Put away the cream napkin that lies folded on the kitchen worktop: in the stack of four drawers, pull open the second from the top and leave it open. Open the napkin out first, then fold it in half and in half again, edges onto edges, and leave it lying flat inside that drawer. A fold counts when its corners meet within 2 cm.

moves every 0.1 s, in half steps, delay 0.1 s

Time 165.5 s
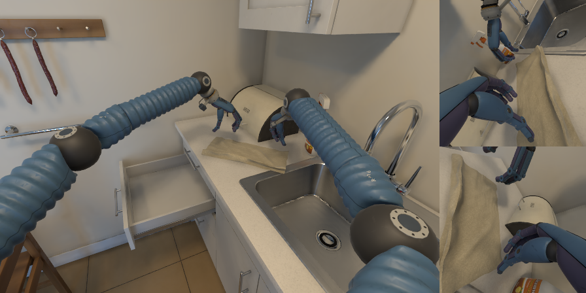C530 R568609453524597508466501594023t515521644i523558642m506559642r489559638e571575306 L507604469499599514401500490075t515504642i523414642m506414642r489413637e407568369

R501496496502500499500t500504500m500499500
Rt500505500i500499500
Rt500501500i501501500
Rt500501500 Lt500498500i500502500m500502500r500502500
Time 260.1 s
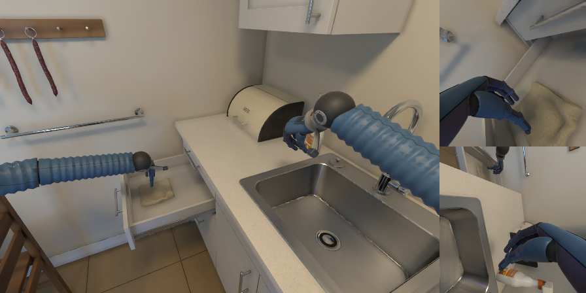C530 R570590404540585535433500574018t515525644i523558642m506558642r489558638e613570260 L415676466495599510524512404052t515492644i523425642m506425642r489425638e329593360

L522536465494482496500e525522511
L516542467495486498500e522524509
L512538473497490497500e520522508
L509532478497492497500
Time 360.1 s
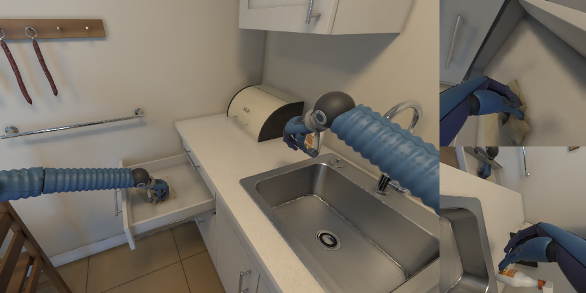C530 R570590405540585535433500574018t515525644i523558642m506558642r489558638e613570260 L423700456479597512428493431002t514466644i522449642m506448642r489452638e331597360

L498478501r500501499
L496480501
L496480501m499504499
L494480502r500501500
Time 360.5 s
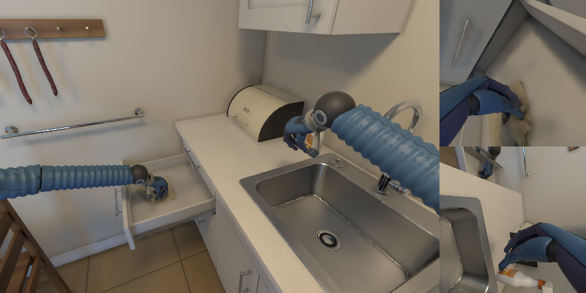C530 R570590404540585535433500574018t515525644i523558642m506558642r489558638e613570260 L422696457479597512428493431002t514466644i523449642m506448642r489453637e330595360

L493480504
L493482504
L493482504
L492480503
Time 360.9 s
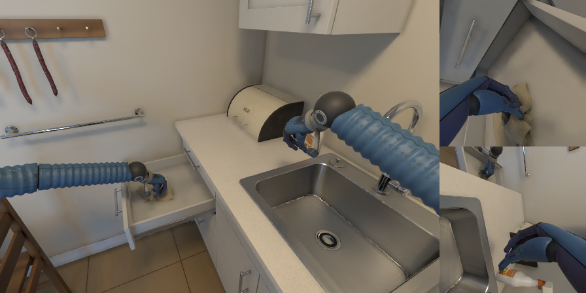C530 R570590404540585535433500574018t515525644i523558642m506558642r489558638e613570260 L420693458479597512428493431002t514466644i522449642m506449642r489453637e328594359

L494484502e508494504
L497490499
hold
hold
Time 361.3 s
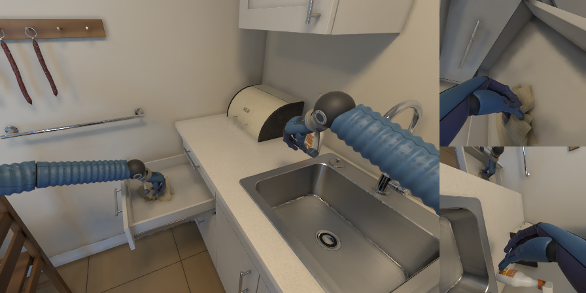C530 R570590404540585535433500574018t515525644i523558642m506558642r489558638e613570260 L419691458479597512428493431002t514466644i522449642m505449642r489453637e328593359

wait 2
L506502498
L512508498
L516512497
L515512495
L515512495
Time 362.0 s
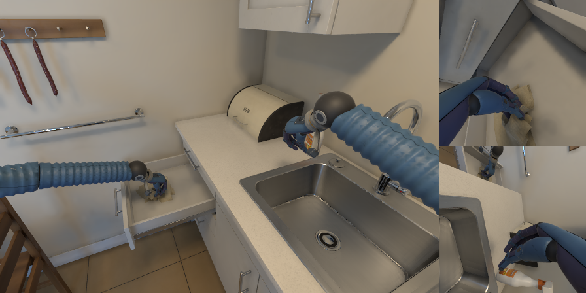C530 R570590404540585535433500574018t515525644i523558642m506558642r489558638e613570260 L421693458479597511428493431002t514466644i522449642m505449642r489453637e330594360

L513510495
L511510496
L509510497
L508510497
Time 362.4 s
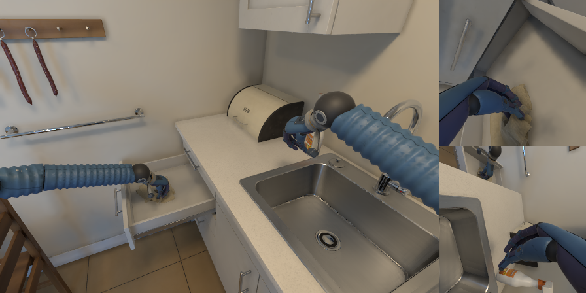C530 R570590404540585535433500574018t515525644i523558642m506558642r489558638e613570260 L424696458479597511428493431002t514466644i522449642m505449642r489453637e332595361

L506508498
L503508497
L503508497
L503510497
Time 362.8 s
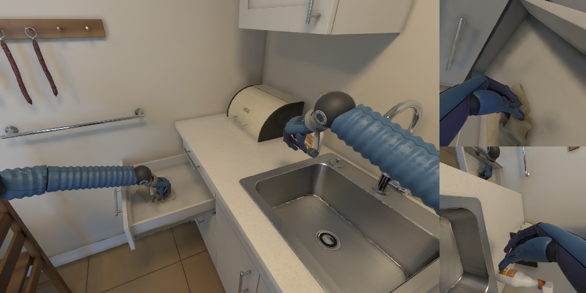C530 R570590404540585535433500574018t515525644i523558642m506558642r489558638e613570260 L425699458479597512428493431002t514466644i522449642m505449642r489453637e333597362

L504510499
L502504499503500497500t501493500i500504499m500502499r500499500
L502498499506500494500t501499500i500501500m501500500r500496500e503504501
L502498499506500494500t501506500i500495500m501496500r500490500
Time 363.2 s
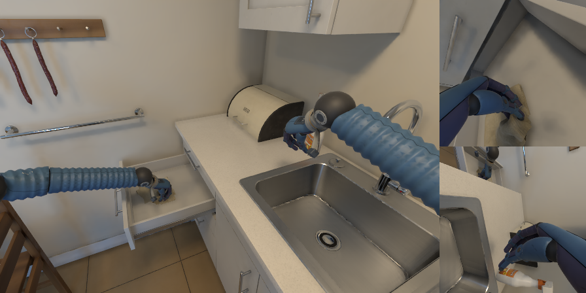C530 R570590404540585535433500574018t515525644i523558642m506558642r489558638e613570260 L426701458480597512428494431002t514466644i523449642m505449642r489453637e334598362

L504498499506500494500t501503500i500498500m500499500r500495500
L503498501506500494500t501506500i500495500m500496500r500494500
L503496501t501508500i500495500m500495500r500495500
Lt501509500i500496500m500496500
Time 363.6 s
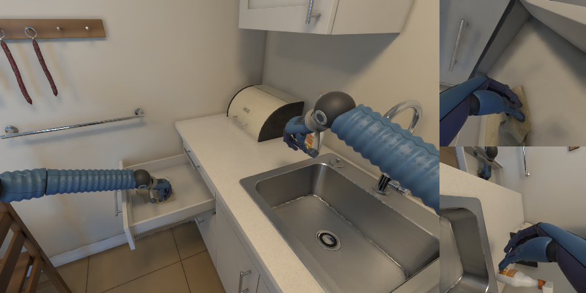C530 R570590404540585535433500574018t515525644i523558642m506558642r489558638e613570260 L427701459484597517428500431009t514470644i523446642m506446642r489446637e332599361

L501498497t501508500m500498500
hold
Lt500503500
Lt500501500r500501500
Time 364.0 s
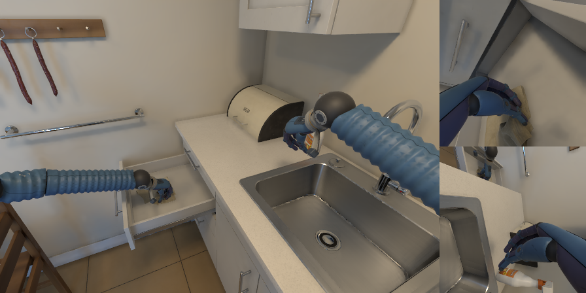C530 R570590405540585535433500574018t515525644i523558642m506558642r489558638e613570260 L427701459485597517428501431021t515478644i523442642m506442642r489441637e332599361

Lt500494500i500502499m500501499r500505500
Lt500489500i499504498m500503499r500506500
Lt500488500i499505498
Lt499500500i500498501m500499501r500497500
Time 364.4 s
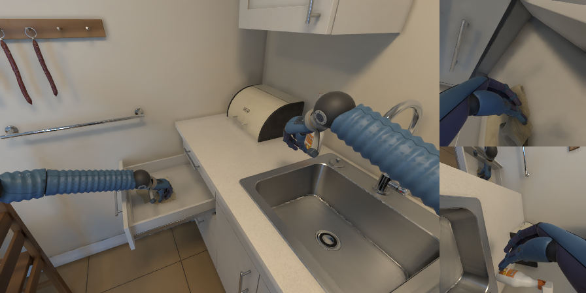C530 R570590404540585535433500574018t515525644i523558642m506558642r489558638e613570260 L427701459485597517428501431015t515474644i523444641m506443641r489445638e332599361

Lt499506500r500494500
Lt500508500
Lt500504500m500499500
L501494497t500501500
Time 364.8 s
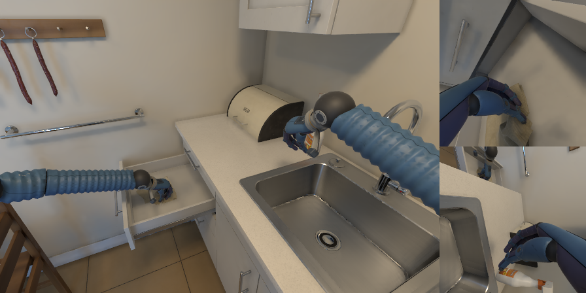C530 R570590404540585535433500574018t515525644i523558642m506558642r489558638e613570260 L427701459485597517428501431018t515475645i523442642m506442642r489441637e332599361

L501484497t500499500
L499472498
L499462498
L499460498
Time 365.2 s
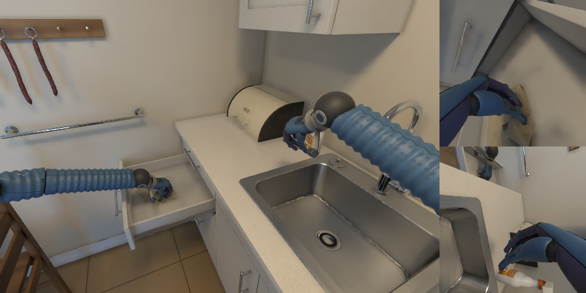C530 R570590405540585535433500574018t515525644i523558642m506558642r489558638e613570260 L427699459485597517428501431019t515476645i523442642m506442642r489441637e331598361

L499460498
L499460498t500502500i500498500m500498500r500498500
L499462498502496499500t500505500i500494500m500494500r500495500
L495466498502490499500t500509500i500491500m500491500r500492500e503488501
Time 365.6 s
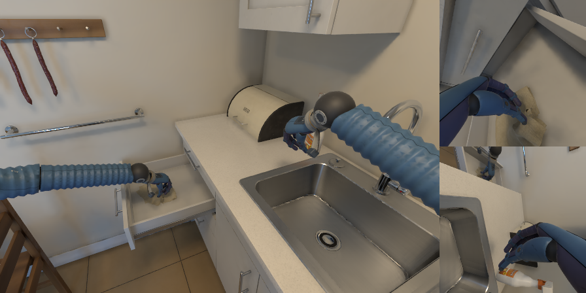C530 R570590404540585535433500574018t515525644i523558642m506558642r489558638e613570260 L427691459485597517428501431019t515476645i523442642m506441642r489440637e329595360

L487476500504480499500t500511499i500490500m500490500r500490500
L482482502504472501500t500511499i500490500m500490500r500490500
L478494499504468501500
L479494501506466500500
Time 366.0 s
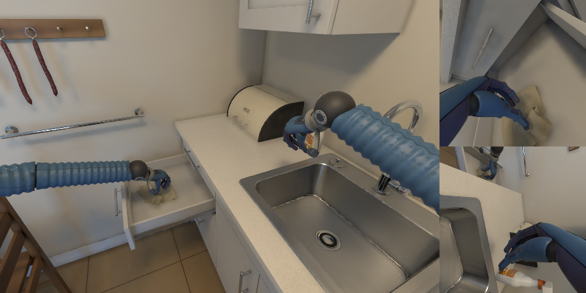C530 R570590404540585535433500574018t515525644i523558642m506558642r489558638e613570260 L424687459483597517438503422042t515486644i523430642m506430642r489429638e327593359

L477496501506464500500
L477496501506464500500e510508505
Re496498506 L479496501506466500500e513506506
L479496501506466500500e515510507
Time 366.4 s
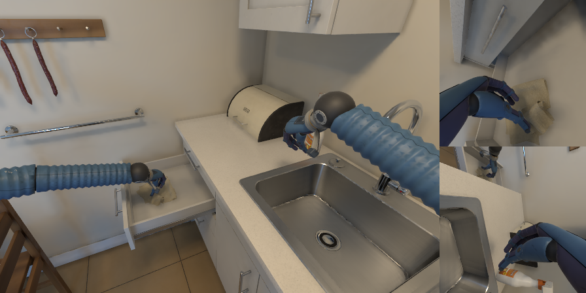C530 R570590404540585535433500574018t515525644i523558642m506558642r489558638e613570260 L419686460479596516460507409049t515490644i523426642m506426642r489426638e327595359

L479496501506466500500e518510509
L477496501506466500500
L478496503506466500500
L478496503506464500500
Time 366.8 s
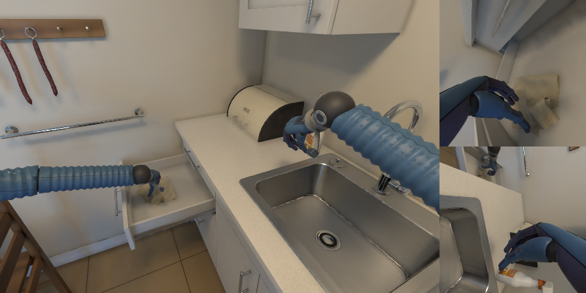C530 R570590404540585535433500574018t515525644i523558642m506558642r489558638e613569260 L414686460476596515484511402049t515490644i523426642m506426642r489426638e328596359

L479498501504464501500
L479496501504466501500
L480496503506466500500e527506512
L477496501506466500500e527506512
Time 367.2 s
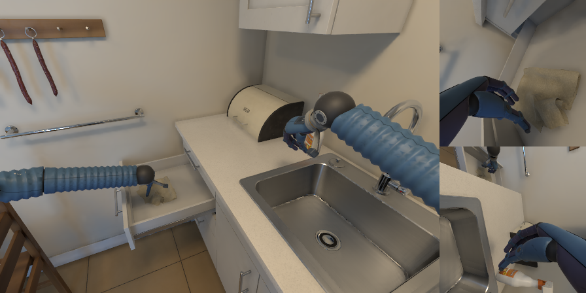C530 R570590404540585535433500574018t515525644i523558642m506558642r489558638e613569260 L409687461473596512510515402049t515490644i523426642m506426642r489426638e331598360

L479496501504468501500e524508509
L481498500504470501500e527512510
L486496503504478501500
L492496501502486499500
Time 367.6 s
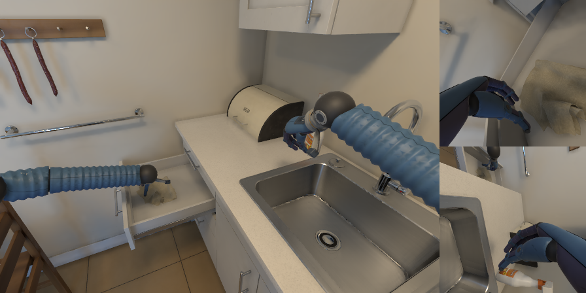C530 R570590404540585535433500574018t515525644i523558642m506558642r489558638e613569260 L405687462471595509533518407049t515490644i523426642m506426642r489426638e334599362

L496496499500492500500
hold
hold
hold
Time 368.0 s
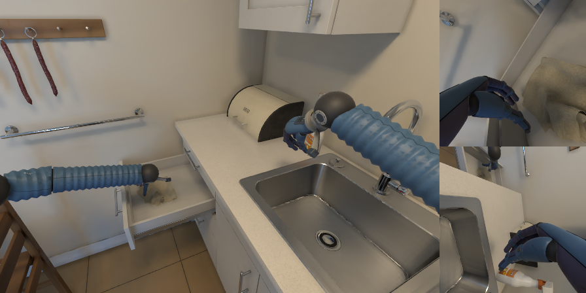C530 R570590404540585535433500574018t515525644i523558642m506558642r489558638e613569260 L403687462471595507540519410049t515490644i523426642m506426642r489426638e335600362

L498506501497498499500t500502500i500499500m500499500r500499500
L495516504494496496500
L493524504492496494500
L494526506492494494500
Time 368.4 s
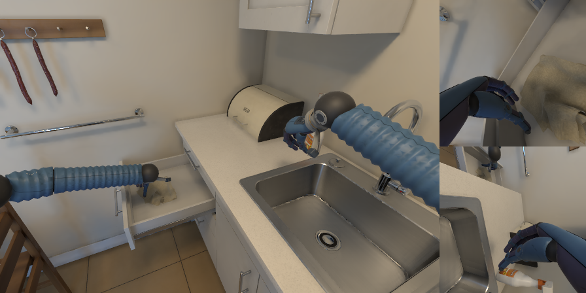C530 R570590404540585535433500574018t515525644i523558642m506558642r489558638e613569260 L403690463473596504542516410051t515492644i523426642m506425642r489425638e336601363

L494526506490494495500
L494524506490496495500e522514507
L494520502494496496500
L496514501497496497500
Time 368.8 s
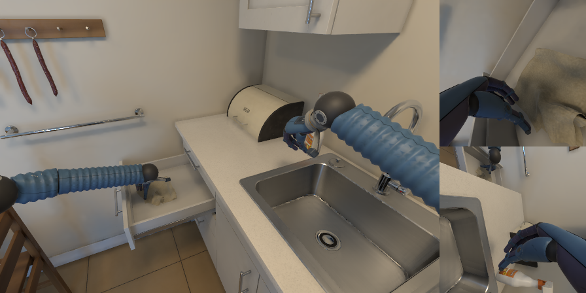C530 R570590404540585535433500574018t515525644i523558642m506558642r489558638e613569260 L401696464476597496545508411052t515492644i523426642m506425642r489425638e338604363

L498510501
L497508499
L499508498
L501506497
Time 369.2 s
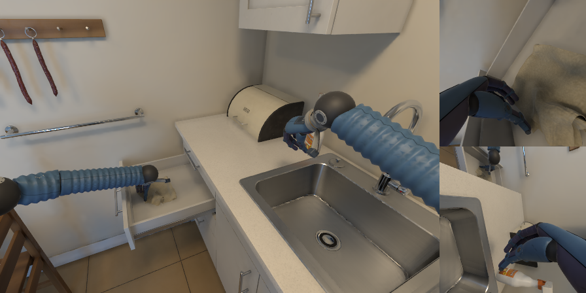C530 R570590404540585535433500574018t515525644i523558642m506558642r489558638e613569260 L401699464477597495547506412052t515492644i523426642m506425642r489425638e339605364

L501502497
hold
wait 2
L500500500
L501504502
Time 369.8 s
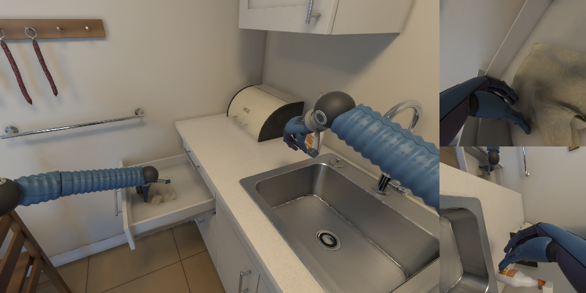C530 R570590404540585535433500574018t515525644i523558642m506558642r489558638e613569260 L401700464477597495547506412052t515492644i523426642m506425642r489425638e340606364

L502504499
L501504497
L501504497
L499506498
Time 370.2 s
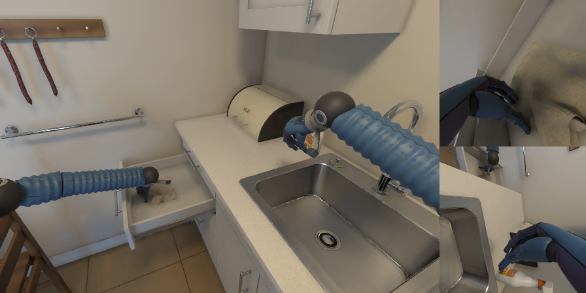C530 R570590404540585535433500574018t515525644i523558642m506558642r489558638e613569260 L401702464477597495547506412052t514492644i523426642m506425642r489425638e340607364

Lt501501500
L499506496500500500500
Lt502501500
L499504496
Lt503501500
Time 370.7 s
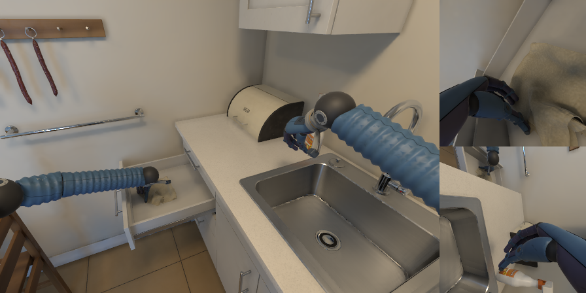C530 R570590404540585535433500574018t515525644i523558642m506558642r489558638e613569260 L401702465478597494547505412052t513492644i523426642m506425642r489425638e340607364

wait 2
L499496498500500500500t503501500
Lt504501500
Lt503501500
hold
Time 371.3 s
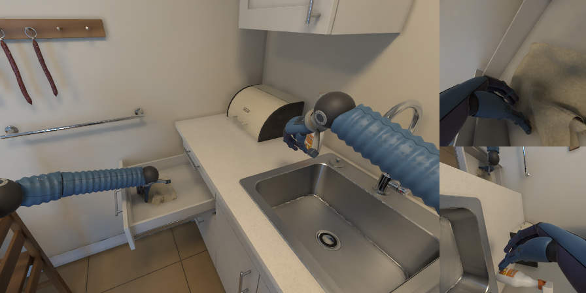C530 R570590404540585535433500574018t515525644i523558642m506558642r489558638e613570260 L401702465478597494547505412052t516493644i523426642m506425642r489425638e340607364

Lt501501500
L499496498500500500500
hold
Lt499500500
L501496497
Lt499502500i500498500m500498500r500498500
L499500498t500503499i500497500m500497500r500497500
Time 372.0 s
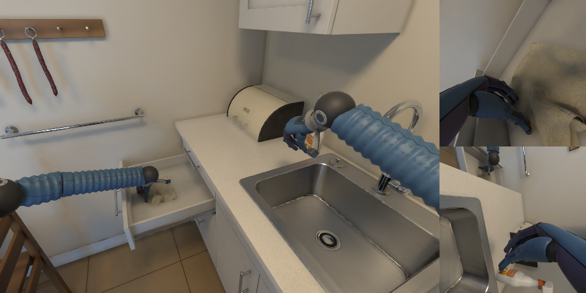C530 R570590404540585535433500574018t515525644i523558642m506558642r489558638e613569260 L401702464478597494547505412053t516493644i523425642m506425642r489425638e340607364

L499506496503500501500
Lt500502500
Lt500503499i500498500m500499500r500498500
L499506498t500505499i500497500m500498500r500497500
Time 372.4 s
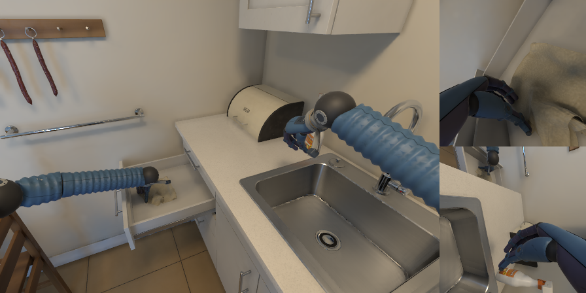C530 R570589404540585535433500574018t515525644i523558642m506558642r489558638e613569260 L401702464478597495547506412057t515495643i523423642m506422642r489422637e340607364

Lt500505499m500498500
Lt501505499
Lt502505499m500499500
Lt502506499i500497500m500497500r500497500
L499504496t503505499i500498500m500498500r500498500
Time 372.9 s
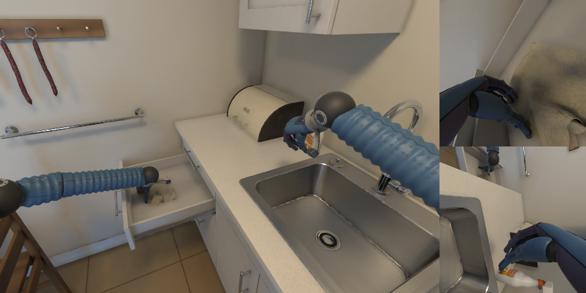C530 R570590404540585535433500574018t515525644i523558642m506558642r489558638e613569260 L401702465478597494547505412063t513498643i523420642m506420642r489419637e340608364

Lt503507499i501494501m500496500r500496500
L499504496500500500500t503505499m500498500r501498500
Lt503508498i501492500m500495500r501495500
Lt503505499i500494500m500497500r500497500
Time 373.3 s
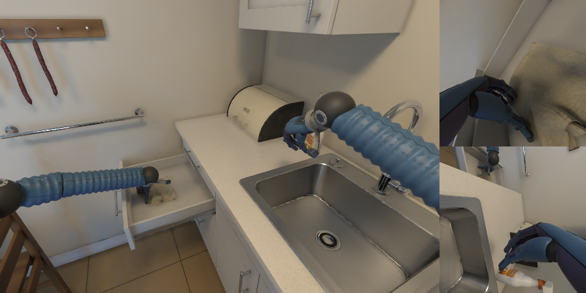C530 R570590404540585535433500574018t515525644i523558642m506558642r489558638e613569260 L401702464478597494547505412072t514504642i523416642m506416642r489416637e340608364

Lt503508498i500491500m500495500r500495500
Lt502505499r500498500
Lt502508499i500491500m500495500r500495500
hold
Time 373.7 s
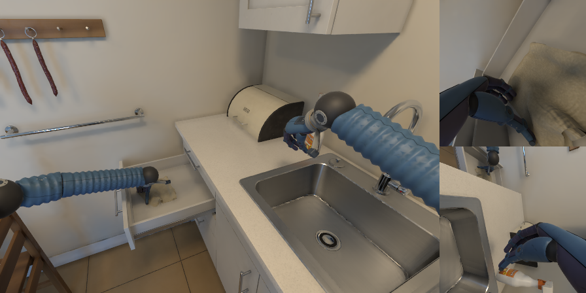C530 R570590404540585535433500574018t515525644i523558642m506558642r489558638e613569260 L401702464478597494547505412084t516509641i523409642m506411642r490411637e340608364

hold
Lt501502499
Lt500495502i501500500m500501500r500502500
Lt499490503i500504500m500502500r500504500
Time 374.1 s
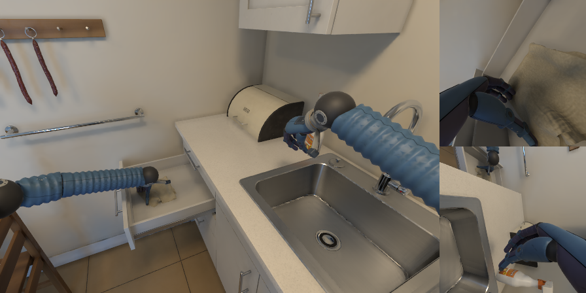C530 R570590404540585535433500574018t515525644i523558642m506558642r489558638e613569260 L401702464478597494547505412094t516514640i523403642m506408642r490407637e340608364

Lt500485503i500507500m500504500
Lt501485502
Lr500501500
Lt502489500r500502500
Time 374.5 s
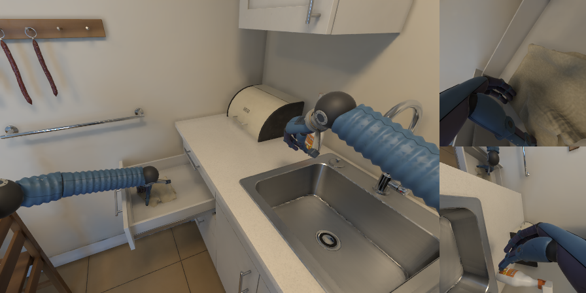C530 R570590404540585535433500574018t515525644i523558642m506558642r489558638e613569260 L402702464479597493547504412086t513511644i523409642m506412642r490411637e340608364

Lt502493500
Lt502497500i500499500r500502500
Lr500502500
L497500499t501499500
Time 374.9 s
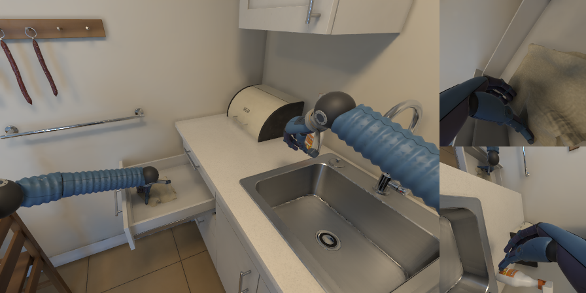C530 R570590404540585535433500574018t515525644i523558642m506558642r489558638e613569260 L401702464478597494547505412080t514506642i523409642m506412642r490414637e340608364

L497494497t501497501i500501500m500501500r500502500
L499492496t501493502i500503500m500503500
L502490493500500500500t501490502i500505500m500504499
L505492490t501490502i500505500m500504499r500501500
L507494489498500501500t501491502i500506500m500505500r500504500
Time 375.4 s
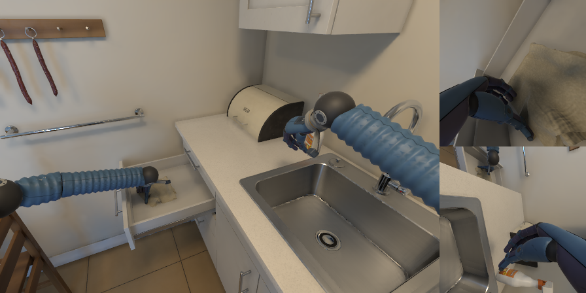C530 R570590405540585535433500574018t515525644i523558642m506558642r489558638e613569260 L401702464478597494547505412072t515500643i523412642m506415642r490415638e340607363

L507494489t500502499i500501500m500500501r500501500
L506494492t500502499i500503500m500502501r500503500
Li500505500m500503500r500503500
Lt500497501i500503500m500502500r500505500
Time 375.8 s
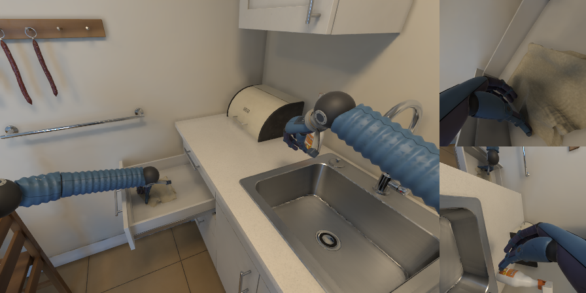C530 R570590404540585535433500574018t515525644i523558642m506558642r489558638e613569260 L403701462478597493547504412064t515496644i523416642m506417642r490418638e340607363

Lt499500500m500501500r500501500
L500498500t500501500i500501500r500501500
L499502503m500501500r500499500
L499506503
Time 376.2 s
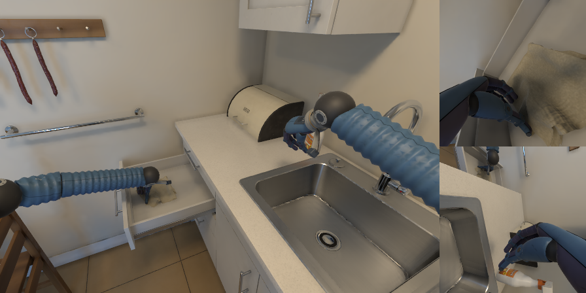C530 R570590404540585535433500574018t515525644i523558642m506558642r489558638e613569260 L403701462478597493547504412061t515496644i523420642m506420642r490421638e340607363

L500506500
L499508498
L499508498t501498500
hold
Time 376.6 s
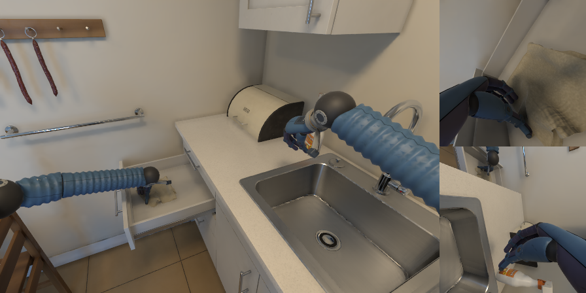C530 R570589404540585535433500574018t515525644i523558642m506558642r489558638e613569260 L402702463478597492547504412062t514498643i523422642m506421642r490421638e340608364

Lt502497500
hold
R499496498 Li501500501
hold
Lt503498500
hold
L499498498500500500500i502499500
Lt503499500
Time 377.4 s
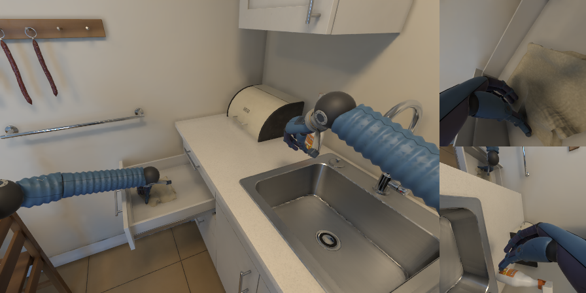C530 R570590404540585535433500574018t515525644i523558642m506558642r489558638e613570260 L403702463478597492547504412059t514495643i523422642m506421642r490421638e341608364

hold
L499498498t501501500
Lt501502500
L499496498i500499501
Li499499501
L501496497t500501500
